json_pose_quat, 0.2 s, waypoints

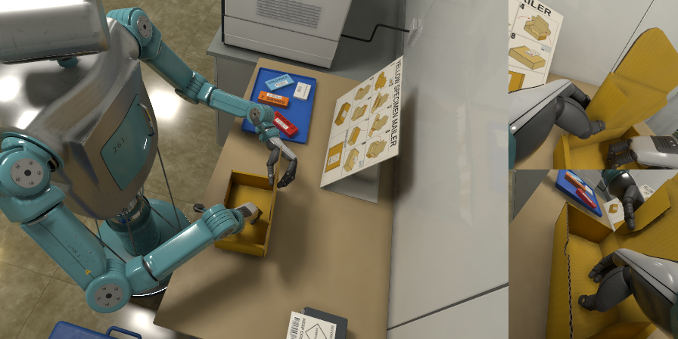R 472 -48 867, 0 0 -100, 54 84 0, 39, tips 16 20 124, 21 74 125, 4 75 125. L 541 62 971, 1 -93 -38, -100 -1 2, 7, tips 16 -30 124, 20 -51 125, 4 -52 124. Base. Camera 546 -470 1843, -8 54 -84, 96 26 7
{"right": {"position": [0.472, -0.048, 0.867], "rotation": [0.000, -0.282, -0.959, 0.000], "gripper": 0.039, "thumb": [0.016, 0.020, 0.124], "index": [0.021, 0.074, 0.125], "middle": [0.004, 0.075, 0.125]}, "left": {"position": [0.541, 0.062, 0.971], "rotation": [0.397, 0.594, -0.579, 0.393], "gripper": 0.007, "thumb": [0.016, -0.030, 0.124], "index": [0.020, -0.051, 0.125], "middle": [0.004, -0.052, 0.124]}, "base": [0.000, 0.000, 0.000]}

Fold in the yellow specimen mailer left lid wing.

{"right": {"rotation": [0.000, -0.283, -0.959, 0.000], "gripper": 0.043, "thumb": [0.016, 0.017, 0.124], "index": [0.021, 0.076, 0.125], "middle": [0.004, 0.076, 0.125]}, "left": {"position": [0.538, 0.072, 0.970], "gripper": 0.010, "thumb": [0.015, -0.028, 0.124], "index": [0.020, -0.053, 0.125], "middle": [0.004, -0.054, 0.124]}}
